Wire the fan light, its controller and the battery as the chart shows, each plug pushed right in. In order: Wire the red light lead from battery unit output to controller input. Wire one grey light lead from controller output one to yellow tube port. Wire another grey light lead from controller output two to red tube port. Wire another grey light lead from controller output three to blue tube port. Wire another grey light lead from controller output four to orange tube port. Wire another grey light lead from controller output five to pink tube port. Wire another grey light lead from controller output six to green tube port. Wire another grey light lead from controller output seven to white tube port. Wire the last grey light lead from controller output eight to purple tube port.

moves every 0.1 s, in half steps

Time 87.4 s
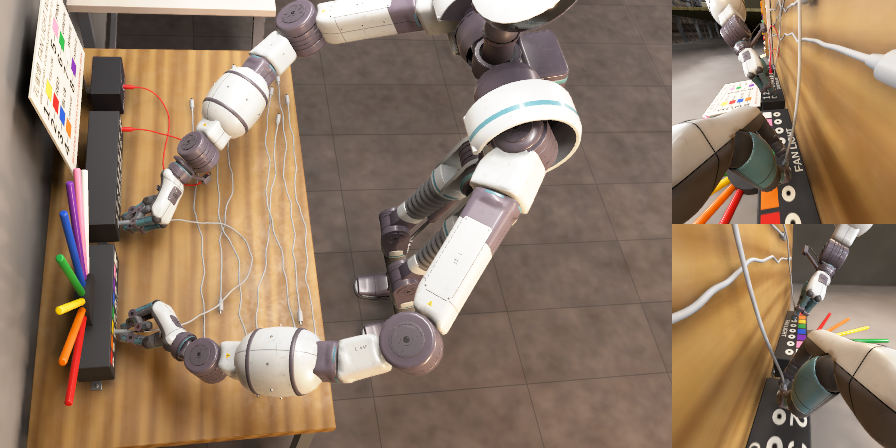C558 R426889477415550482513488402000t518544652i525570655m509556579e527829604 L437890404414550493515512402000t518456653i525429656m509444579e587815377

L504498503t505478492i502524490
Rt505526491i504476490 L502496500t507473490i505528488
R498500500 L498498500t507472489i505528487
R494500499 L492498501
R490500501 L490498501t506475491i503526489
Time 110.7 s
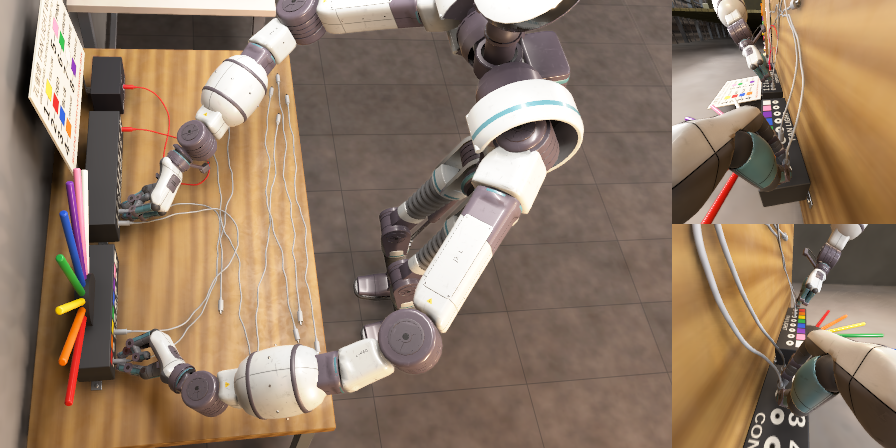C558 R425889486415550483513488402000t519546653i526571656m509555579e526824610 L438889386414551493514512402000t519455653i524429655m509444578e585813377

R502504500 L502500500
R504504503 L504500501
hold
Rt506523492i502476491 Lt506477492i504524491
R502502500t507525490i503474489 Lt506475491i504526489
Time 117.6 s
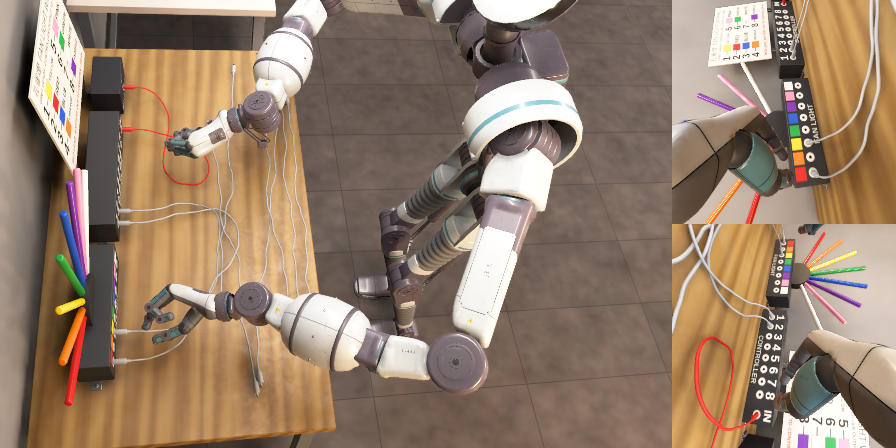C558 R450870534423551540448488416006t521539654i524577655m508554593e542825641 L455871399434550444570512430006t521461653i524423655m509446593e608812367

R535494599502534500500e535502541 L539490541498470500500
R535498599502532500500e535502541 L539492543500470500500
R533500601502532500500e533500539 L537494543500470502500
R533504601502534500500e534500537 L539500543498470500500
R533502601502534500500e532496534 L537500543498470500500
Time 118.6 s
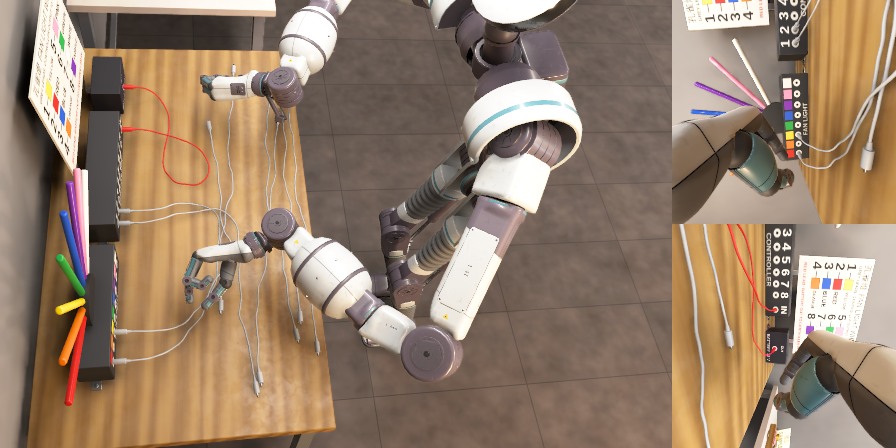C558 R470873590459551576410488459006t521539654i524577655m508554593e561823663 L478872420473550418596512476006t521461653i524423655m509445593e602832380

R531516603502534500500e531490528 L531516542498470500500
R529518603502532500500e531490528 L531520540498470500500
R528522596502532498500e529492526 L529524538498472500500
R525518588500530500500e524492519 L526520536498474500500
R519514569500524500500 L519516527498478500500
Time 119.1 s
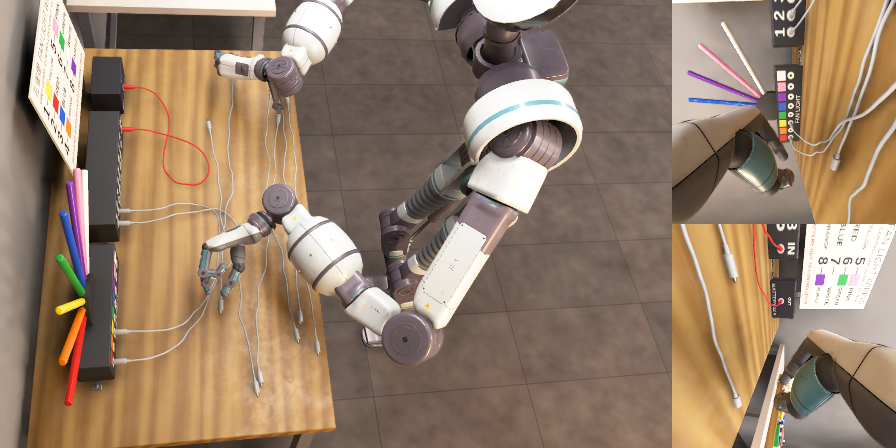C558 R479878616482551584402488486006t521539654i524577655m508554593e569820670 L487877429494550413599513500006t521461653i524423655m509445593e595844393

R514514550502518500500 L514518518498482500500
R506506529502510500500 L505508511500490500500
R502504514500506500500 L501504506500496500500
R501502504
hold
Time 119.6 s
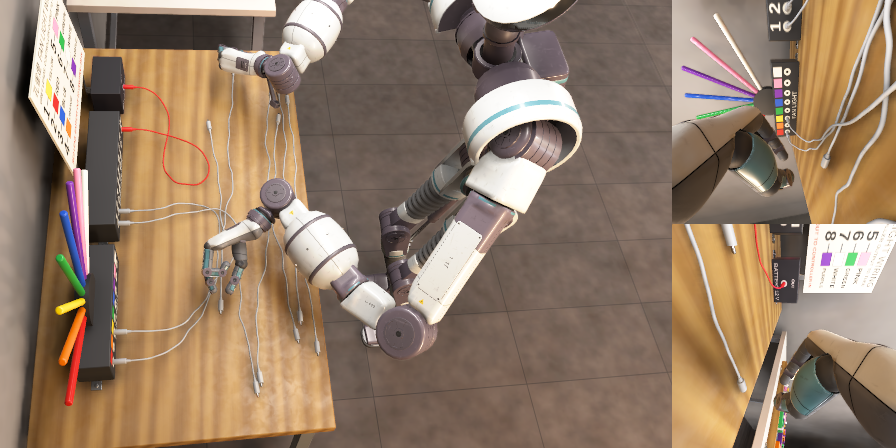C558 R480879622488551585401488493006t521539654i524577655m508554593e571820671 L489879431500549413599513507006t521461653i524423655m509445593e593848398

hold
hold
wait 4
R500514500500498500500t501499500i500501500 L500514500t501502500i500498500
R500534500i500502500 L500534500
R502558500500498500500t500499500 L500558500500502498500i500499500
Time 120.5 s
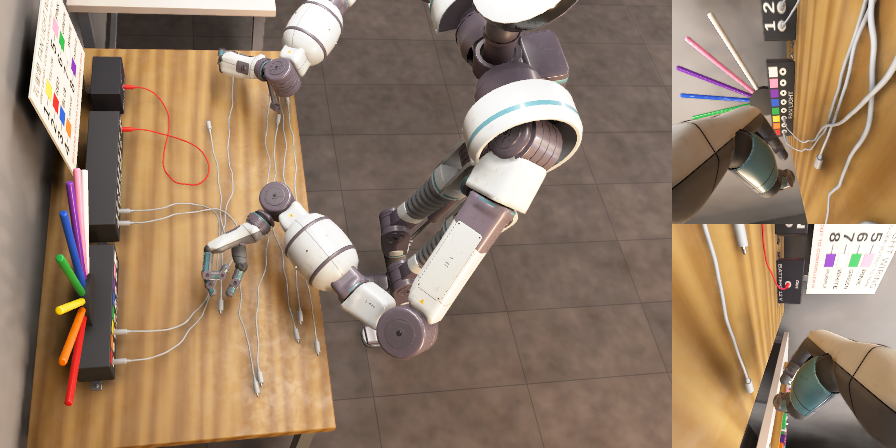C558 R481884622487551585401488492007t522538654i524578655m508554593e572821671 L489884431500549413599513507009t522463653i524421655m509445593e594849399

R500568500500496500500e500522488 L500570500
R500568500e500520488 L500568500500502500500
R498554500 L500554500
R500534500 L500532500
R502518500 L502518500
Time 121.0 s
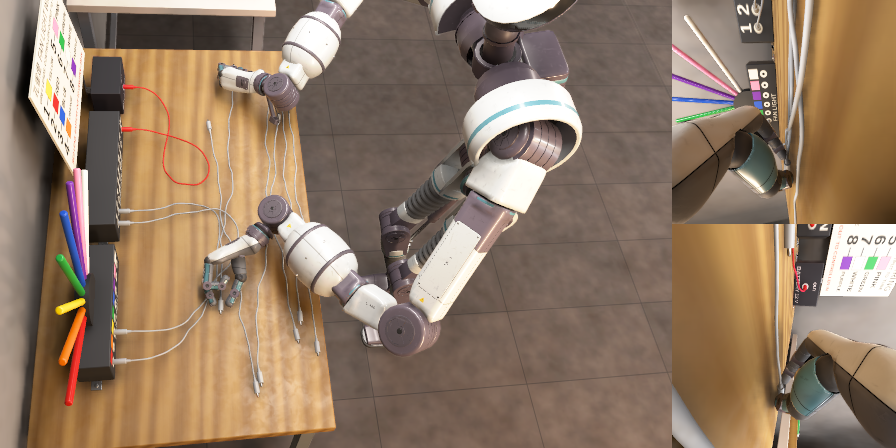C558 R480898622486550585401488491007t519539653i524579655m508554593e572827668 L488897431499549413599512506008t519462653i524422655m509445593e596853402

Rt502499500 L500508498t502500501
R500506502t503498500
Rt504497501 Lt505501501
Rt505497501 Lt506502501
Rt505500501i500498500 Lt505499501i500501500
Rt504504501i500495500 Lt504496500i500504500
R500506502 L498506498t504495500
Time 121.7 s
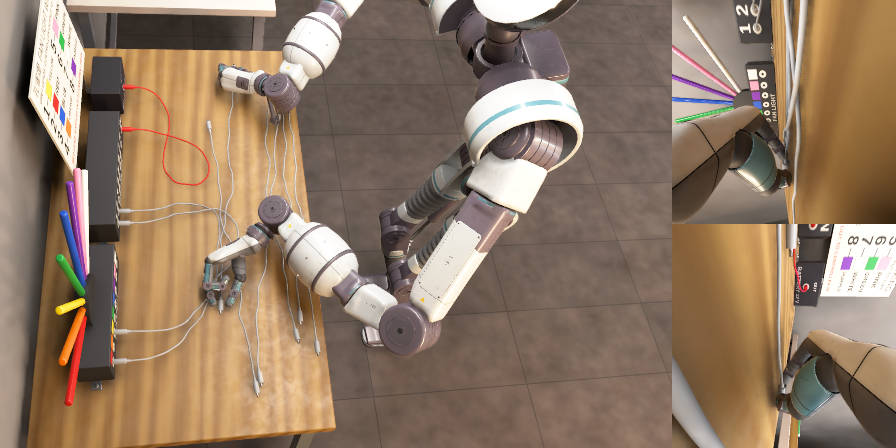C558 R481898622486550585401488491006t518540653i523578655m508554593e572827667 L489898432499549413599512506006t517460653i523422655m509445593e596854402

Rt504505500i501494500 Lt504495500i501505500
Rt504507500i501493500 Lt504495500i501506500
Ri501492499 Lt504495500i501507499
Rt503506500i501490499 Lt504495500i501508499
Rt503504499i501491498 Lt503495500i501509499
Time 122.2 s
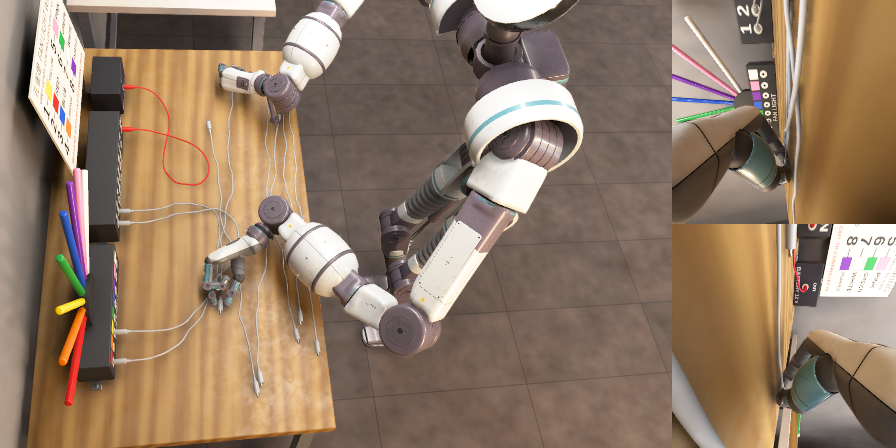C558 R481898622485550585401488490000t518545654i524574657m508554593e572827667 L488898432499549413599513506000t518455653i524425656m509445593e596854402

Rt504511496i503484495m500500497 Lt503500500i501507499
Rt505518493i504478491m500499496 Lt504493498i502510497m500500499
Rt505519493i504477491 L501506496t505486496i503517494m500501496
Rt504519494i504476491m500500496 Lt505480493i504522491
Rt504518494m500500496 L500504498t504482494m500500496
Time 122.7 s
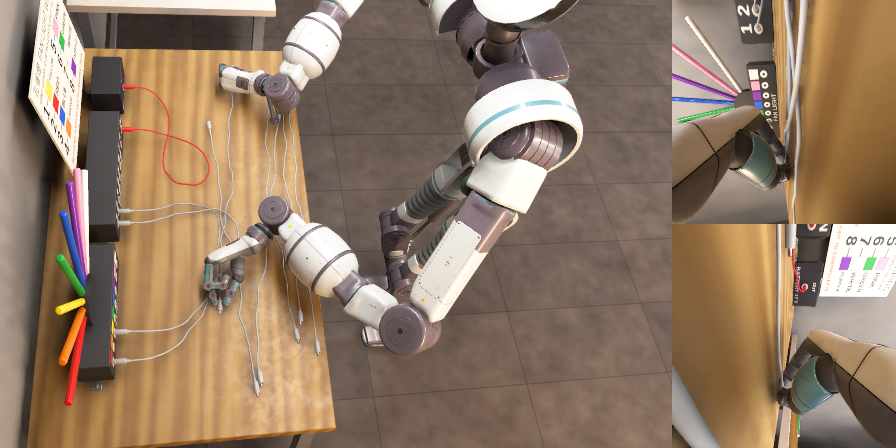C558 R480898622485550585401487490000t519547653i524573656m508554589e572827667 L488897431498549413599513505000t519453653i524426656m509446590e596854402

Rm500500496 Lt504482494i504523492m500500496
Rm500500496 Lm500500496
Lm500500496
R502504502m500500496
R502498502 L500498498m500500496
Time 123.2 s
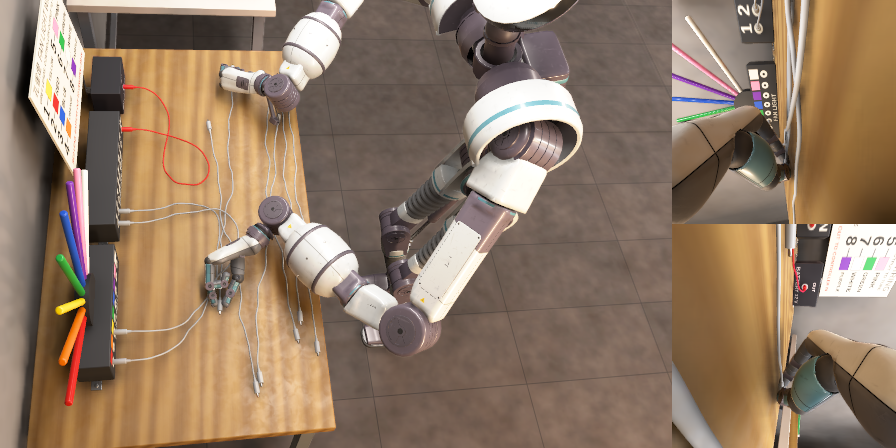C558 R480898622485550585401487490000t519547653i524573656m508554583e572827667 L488897431498549413599513506000t519453653i524427656m509446584e596854402

R500488500m500501497 L500490498e497490490
R498468498500494498500 L500474500502506500500m500500496
R495450493500488500500t503513496i503483494m500501498 L498456502502512500500t503487496i502515495m500499497
R490438483498478502500t503508498i502488496m500501498 L495446507502520500500t503492498i502511497
R481434473496470501500e508450531 L488440515502526502500t503491498m500499499
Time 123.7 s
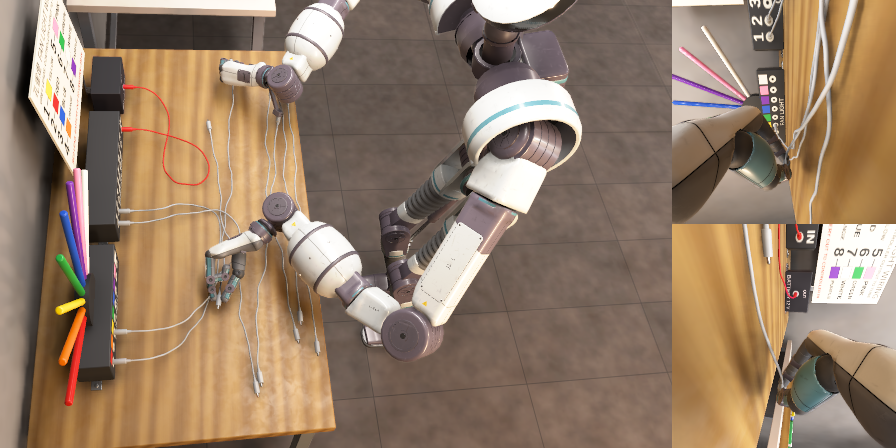C558 R479888620477551583403487481000t519545653i524571656m508555579e573821672 L487889432491550414599513497000t519454653i524428656m509445579e597849397

R470438464496466501500t503511497i502488496e503452527 L477440519504532503500t503490497i502512496
R462450455496464501500t503514496i502486496e500462518 L469448524504534503500t502489497
R454460448498462502500t503516495i503485495 L462458529504534503500t503487496i502513496
R451466443498462502500t503518494i503483494 L455462534504534503500t503484495i502514495
R451476443496462501500t503520493i503481493 L451470536504536503500t503483494i502516494e486468480
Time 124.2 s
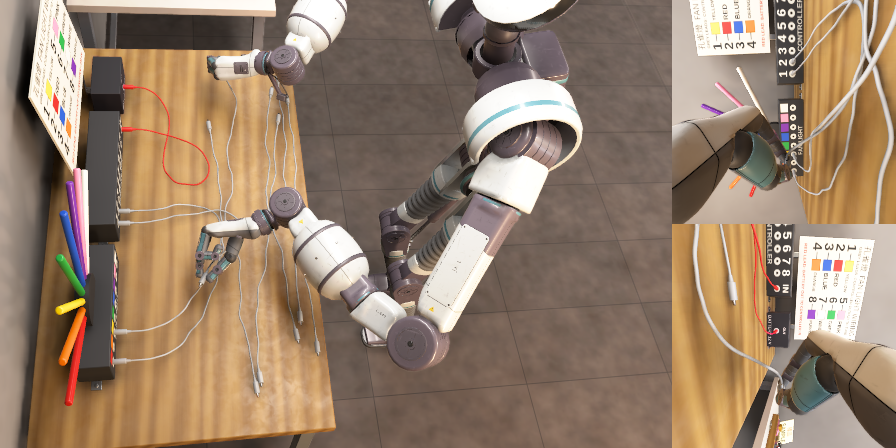C558 R467875607451552570414485451000t519545653i525571656m508556578e573812676 L477875440465551422593516468000t519455653i525428656m509444579e597840389

R447480443496462503500t504521492i503479492 L449476538504536503500t503481493i502518493e486468482
R445484442496462503500t504521493 L449482538503536504500t504480493i504520493e486472486
R445486442496462501500t504520493 L447486537503536504500
R445490442496460501500 L445490537504536503500
R443490442496460503500 L445488537504536503500
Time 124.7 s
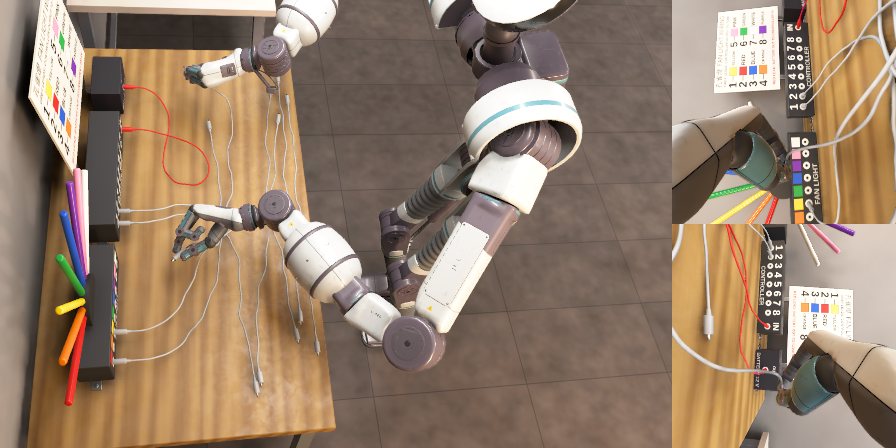C558 R454870592431552551433482428000t518545653i524571656m508556578e569810675 L464870449443551436580519443000t518454653i526429656m509444579e592833385

R443494442494462501500e477492489 L445490537504536503500
R443496442494462501500e472494484 L443494537506536503500
R439496444496460503500e470498482 L439496534506536503500
R437500445496460501500 L439502532504536503500
R434502447496460501500 L436502530504536503500
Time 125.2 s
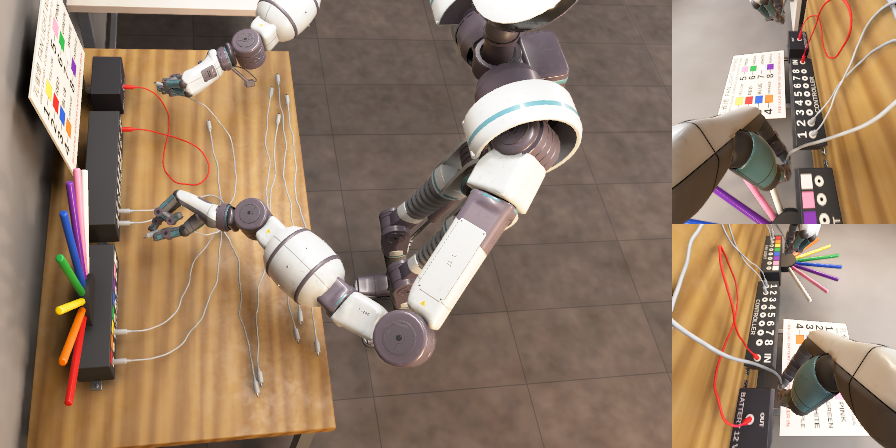C558 R436868573417552519466478409000t518545653i524571656m508556578e561809670 L446868461423551462555523420000t518454653i526429656m509444579e586828385

R434502449496462501500 L434502526504536503500
R431510455496462501500 L433510519504536503500t506480493
R427512458496462501500t506520493 L429514515504536503500
R426516468496464501500 L432518507504534503500
R428518476496466501500 L437518500504532503500
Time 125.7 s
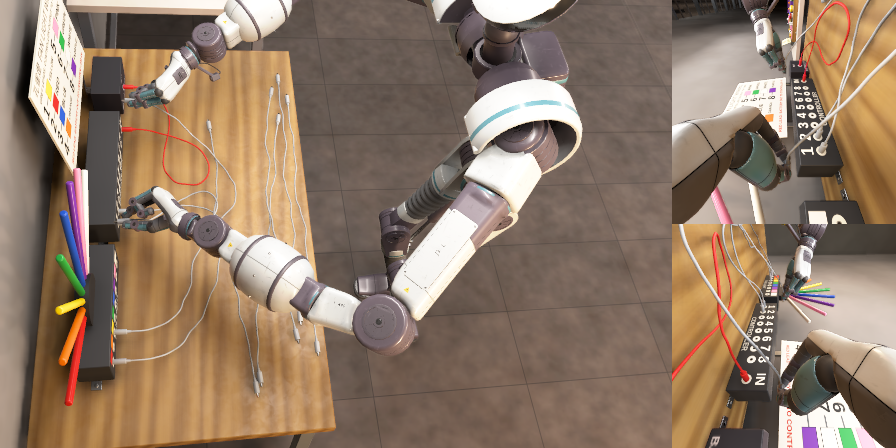C558 R417870560414550488499474403000t518545653i524571656m508556578e550815658 L428870468414549489526526407000t518454653i526429656m509444579e573821389

R445522487498472502500 L452520496504526501500
R463518491498480502500 L467516494502518500500
R482514496498488502500 L484512496502512500500t507483495i501517494
R494508499t504515496i502485495 L494506499t506489497i499511496m500500499
Rt504510498i501490497 L500504502t506491498i500509497
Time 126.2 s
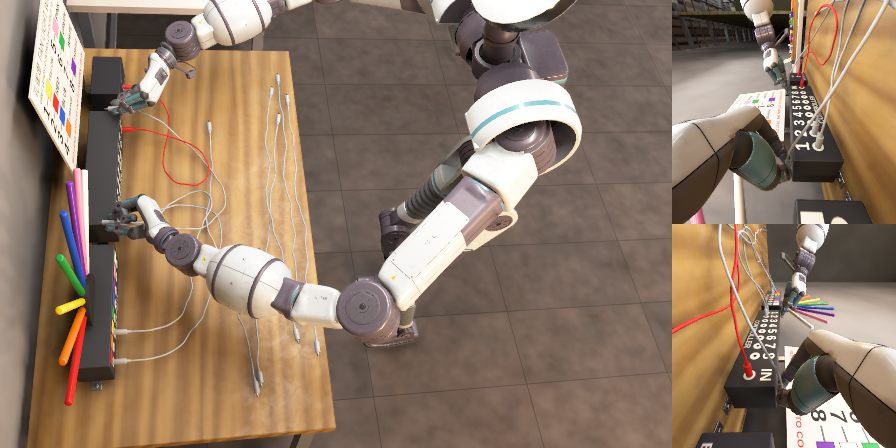C558 R408874557417549472515472405000t518545653i524571656m508556578e544820647 L420874467413548504512528405000t519454653i525428656m509444579e566818394

R500500500500500500500t504511497 Lt505490497
Lt503489497i501510497
hold
hold
hold
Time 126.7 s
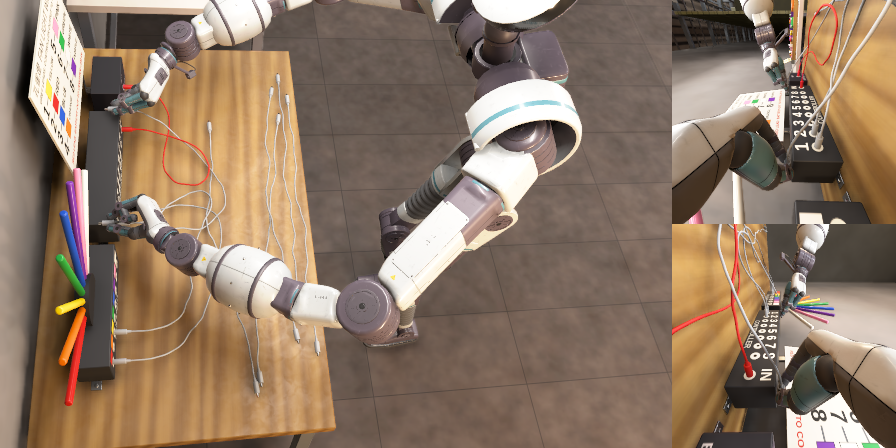C558 R408874557417549472515472405000t519545653i524571656m508556578e543820647 L420874467413549504512528405000t522455654i524428656m509444578e566818394

R500502500t503508498i502491498 L499502504490500499500t500492498i501507498m500500501
R498508498498500500500t503507498i501493498m500500502 L499506506480500497500t500494498i501506498m500500502
R498510498t502505499i501494498m500499503 L499506504m500500503
R500512498m500499505 L500512500494500497500i501506498m500501504
R502512498 L500510500t501495499i501505499m500501504
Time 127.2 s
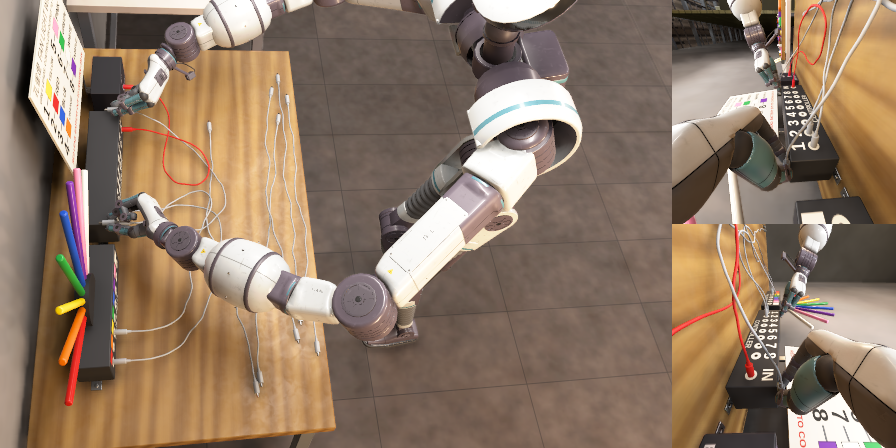C558 R408875557417548472516471405000t519544654i524572656m508555581e544822646 L420875468413550499512519403000t520455653i524427656m509445581e563812394

Rm500500503 L500510500t502495499
R500510500 Lm500500502
Rm500500502 Lt502496499m500500502
Rt504505499i501494499 Lm500500502
Rm500500502 Lm500500502
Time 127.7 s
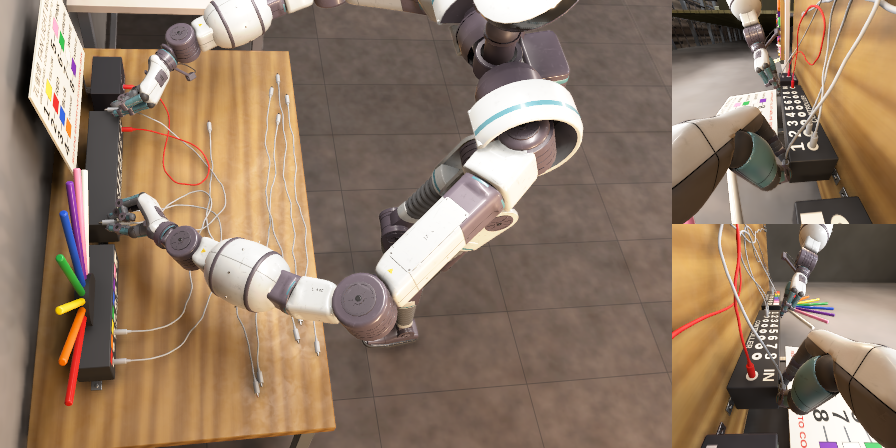C558 R408875557417548472515471405000t518545653i524573656m508555585e544822646 L420875468413550499512519403000t519455653i524426656m509446585e562812394

Rt504504499m500500502 Lt503497499i501506498m500500502
Ri501494498
Rt504506499i501493498m500500502 Lt503495499i501507498m500500502
Rt505512497i502487496m500499500 Lt503489497i502513496m500500501
R500504500t505519494i503480493m500500498 L500504498t504482495i503519494m500500498
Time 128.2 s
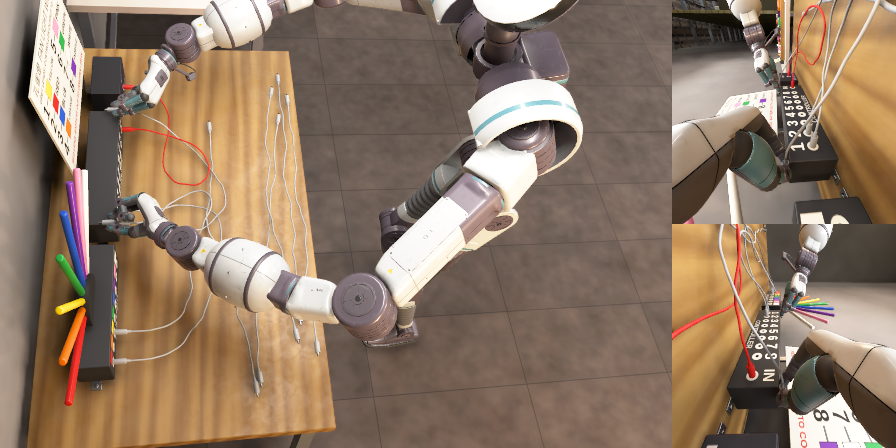C558 R408876557417548472515471405000t518545653i524572656m508555588e544822646 L420875468413550499512519403000t519454653i524426656m509446588e562812394

R502498498t506522492i504476491m500500496 L502498498t505479493i504523492m500500496
R508490497502500498500m500500496 L506492499
R528480490504500501500m500500496 L523482497498500500500i504523491m500500496
R547472478506500501500t505515495i503483494m500500496 L538472489t504486495i503517494m500500496
R561480452508500501500t504510497i502488496m500500496 L553478469498500500500t503491497i502511496
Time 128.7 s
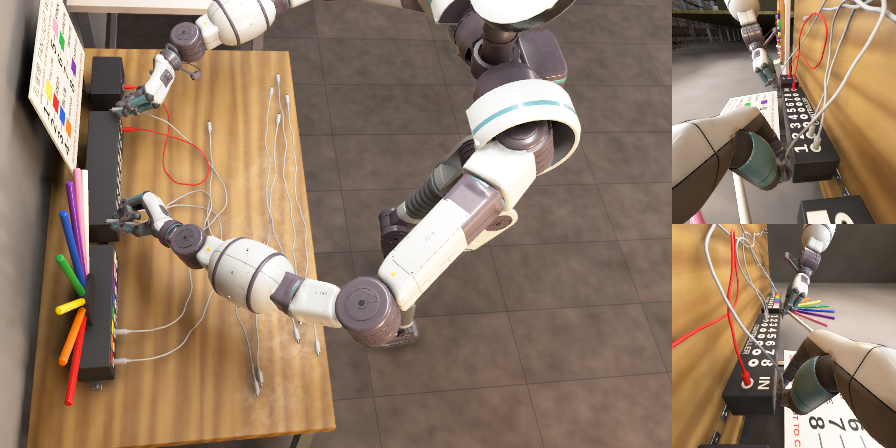C558 R414872555417549473515474405000t519545653i524572656m509555582e545818651 L424872467413550498512518402000t519454653i524428656m509445582e565809389

R561492423508498501500m500501497 L559492449i502511497m500499497
R551506402506498501500t504512497 L554506430496502499500t503488497
R538508394506500501500i502489497 L539510420t503486496i502513496
R530510391506500499500 L527508415498500500500t503484495i502516494
R526508393506498499500t503513496i502488496 L525510415498500498500t503486496i502514495
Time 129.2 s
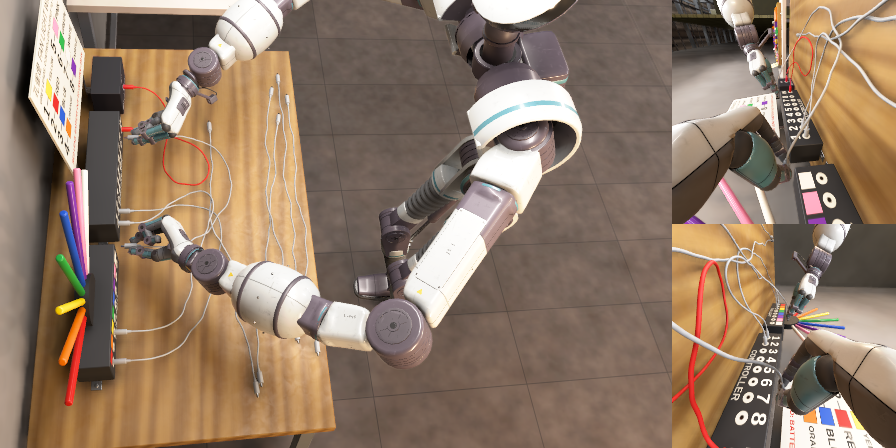C558 R426872530416550477515480403000t519545653i524572656m509556579e539812648 L437872449413550497512515402000t519454653i524428656m509444579e579805377

R525510390506498501500 L521510414t503489497i501510497m500500499
R522516392506500501500t503515495i502485495 L519516414496500499500
R519522398506500501500t503513496i501488496 L515524417
R514524407506500501500t504515496i502486496 L509526429498500500500t503490497
R509530433506500499500t504513496i502487496 L505530448
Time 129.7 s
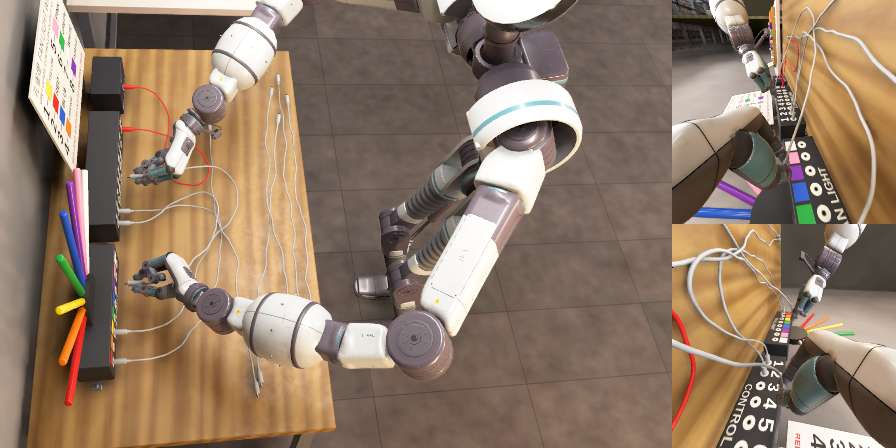C558 R432876504416550479516485402000t519545653i524572656m509556579e527810631 L442875429414550496512513402000t519454653i524427656m509444578e588804372

R504530456t503515495i502485495 L502530470498500500500
R501522480502500500500t504516495i503483494 L502522488
R501514494t503515495i502485495 L501512496
Rt503512497i502489497
R502502500
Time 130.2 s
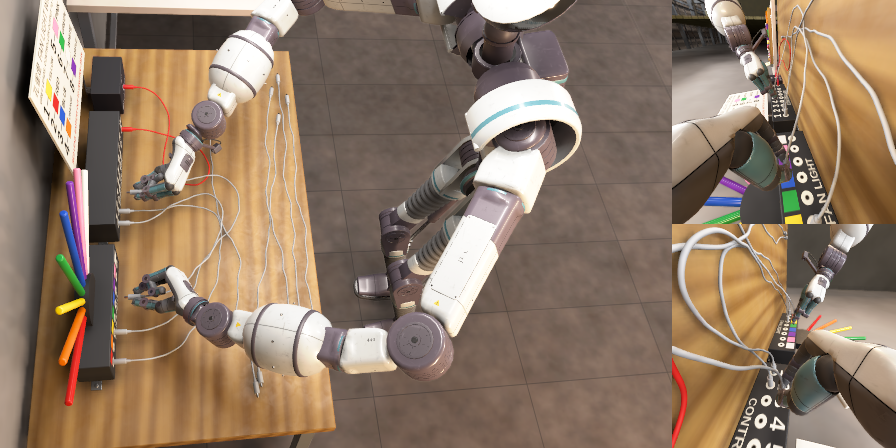C558 R432881496416550480516488402000t519545653i524571656m509556579e525811625 L442881423414550496512512401000t519454653i524427656m509444578e589807373

L500502500
hold
hold
hold
hold
R498510500 L498510500
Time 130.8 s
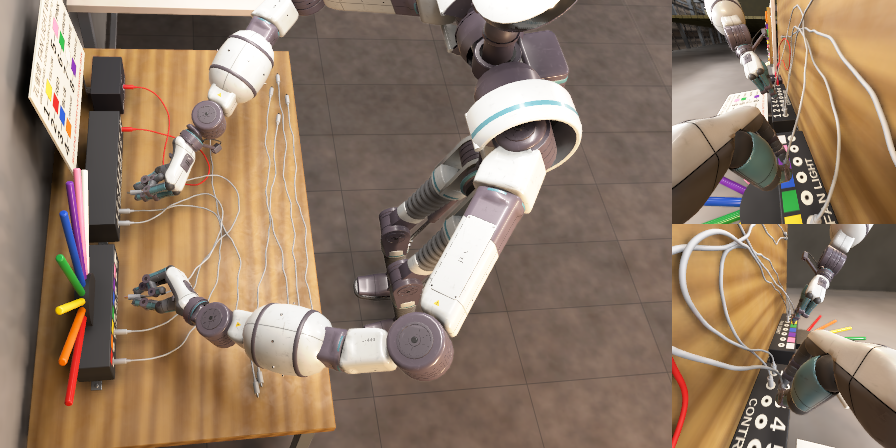C558 R432881496416550480516488402000t519545653i525572656m509556579e525812625 L442881423414550496512512401000t519454653i524427656m509444578e589807373

R496520499500502500500e501510490 L496522499500498500500
R492530497500504500500e502518486 L492532499500496500500
R486528498e504524484 L488532498t501490497i502511496
R490528499500502500500e506526485 L488528500500498500500
R488516498500504500500e504518486 L486518498500496500500
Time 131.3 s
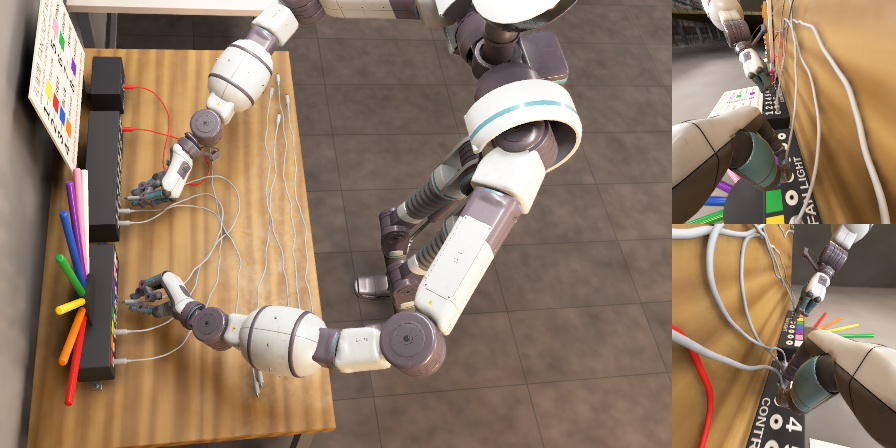C558 R430888496415550482514488402000t519545653i525572656m509556579e526817621 L439888422414550494514512402000t519454653i524428655m509444578e587812376

R488508498 L488510498
R490510499 L488510498
R486502498 L486502498
R488500496 L486500498
R490500499 L492500499
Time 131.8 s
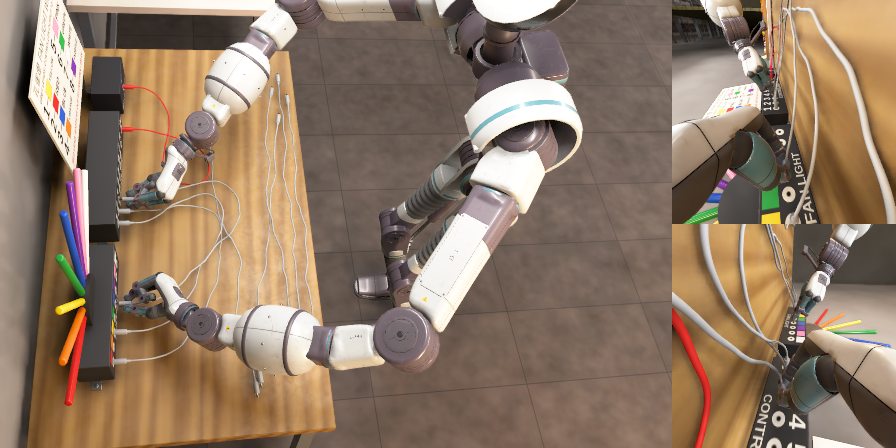C558 R427889495415550483513488402000t519545653i525572656m509556579e526818618 L436889422414550493515512402000t519454653i524428655m509444578e584814378

R494500499 L494500501
R494498499t503513496i501487496 L496500499
Rt503515495i502485495 Lt503488497i502512497
Rt503517494i502483494 Lt503486496i502514496
Rt503519494i503481493 Lt502489497i501511497
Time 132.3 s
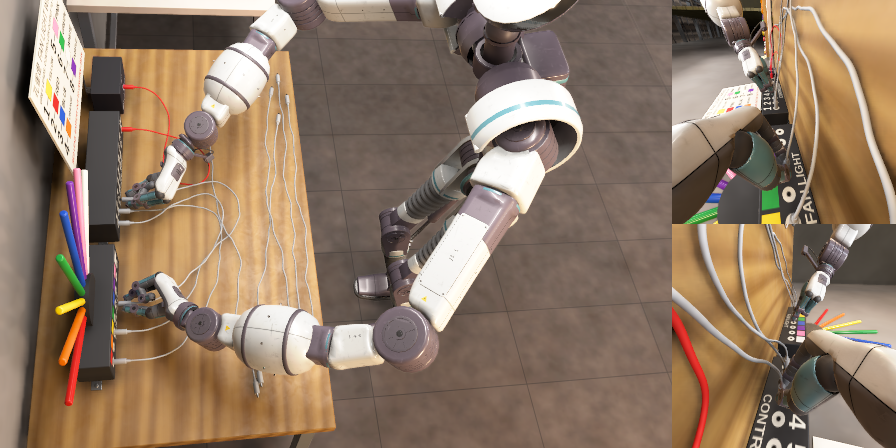C558 R426889495415551483513488402000t519545653i524571656m509556579e526818618 L436889422414550493515512402000t519454653i524428656m509444578e583814379

Rt504521493i504480492 Lt502488496i502513496
Rt504523492i504478492 Lt502485495i502515495
Rt504522492 Lt503483494i503517494
Lt503482494i503519493
Lt504479493i504522492
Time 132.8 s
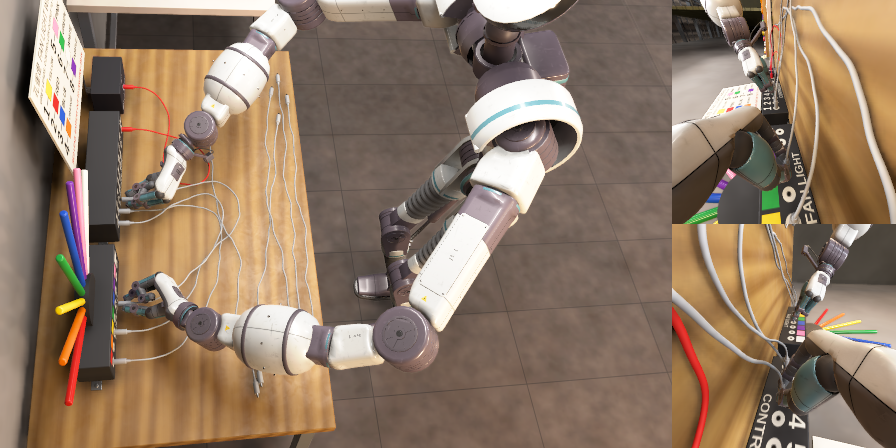C558 R426889495415550483513488402000t519545653i525571656m509556579e525818618 L436889422414550493515512402000t519454653i525428656m509444578e583814379

R496502501 L494502497
R492502501 L492502497
L492504499i502521492
R490504499
R490504497 L494504503
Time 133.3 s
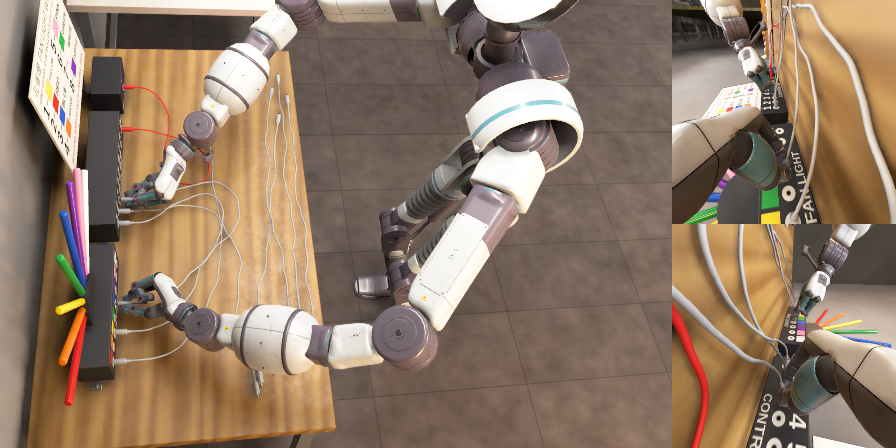C558 R426889495415551483513488402000t519546653i525571656m509556579e526819618 L435889421414550493515512402000t518454653i525428656m509444578e583814379

R492500497 L494500503
L494498501
R494498501
R494502503 L494502499
L494504499
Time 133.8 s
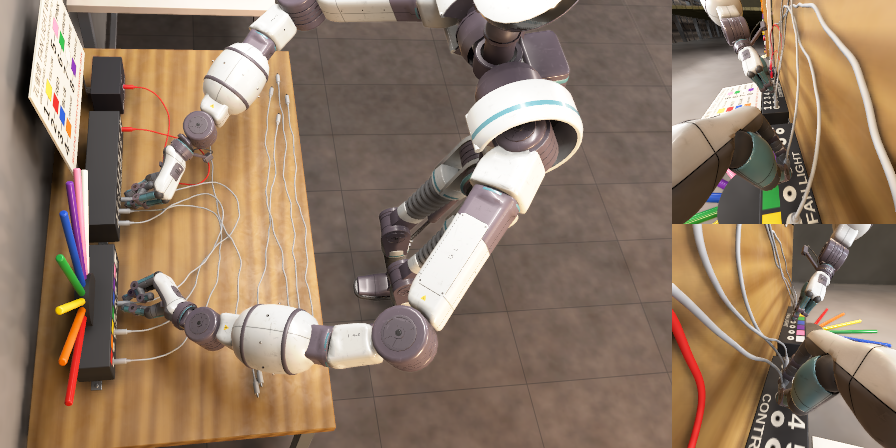C558 R426889495415551483513488402000t519546653i525571656m509556579e525818617 L435889422414550493515512402000t519454653i525428656m509444578e583814379

hold
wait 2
R492502503
R490502503
R488504500
L494502499
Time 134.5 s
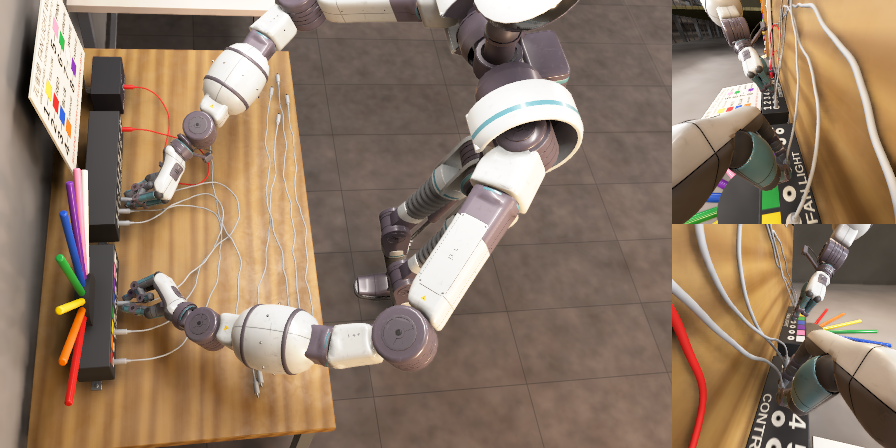C558 R425889495416551483513488402000t519546653i525571656m509556579e525819617 L435889422414550493515512402000t519454653i525428656m509444578e583814379

R488504498
R488500498
hold
R488498502
hold
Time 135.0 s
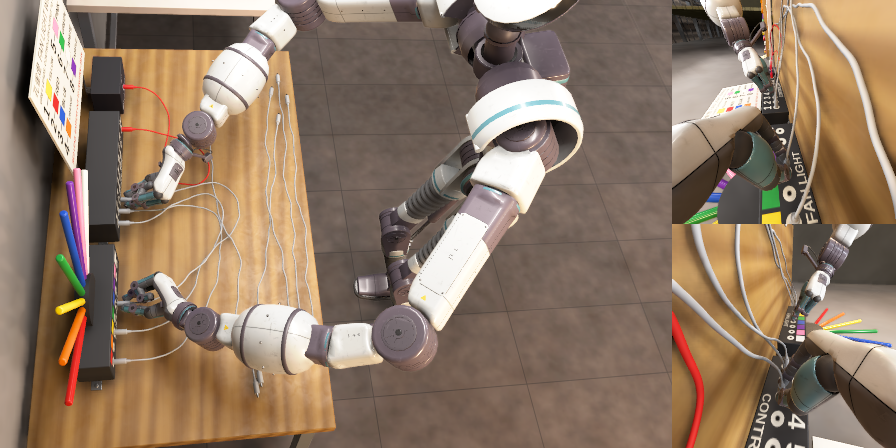C558 R425889495416551483513488402000t520546653i525571656m509556579e525818617 L435889422414550493515512402000t519454653i525428656m509444578e583814379

R490504503
hold
hold
R490502501 Lt505479493
hold
Rt505524492i504475490 Lt506477491i503523491
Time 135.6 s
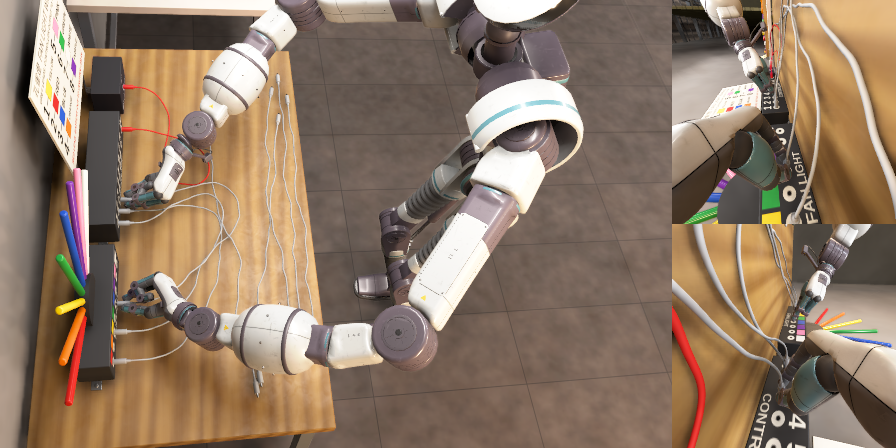C558 R425889495415551483513488402000t520546653i525571656m509556579e525819617 L435889422414550493515512402000t519454653i525428656m509444578e583814379

R486502500t505525491i504474489 L490504499t506475490i503525490
R486502500i502473488 L488504498
R488504498i495474488 L484502498
R486504496t508524491 L482502496
R482500498t512526491i505475490 L480502495
